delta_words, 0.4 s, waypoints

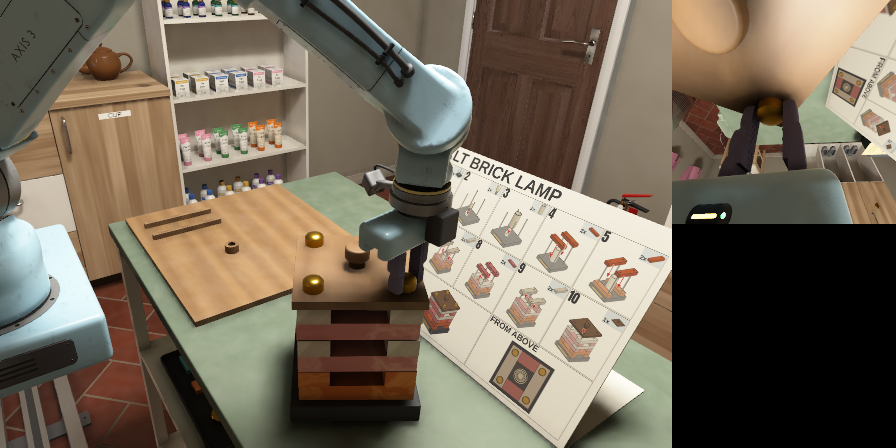R 98 335 523, 0 100 0, 73 0 68, 25. Base. Camera 544, 1 46 89, 100 -2 0

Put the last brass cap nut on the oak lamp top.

R right 2 down 1 near 11 cw 53 close 10 B500500500
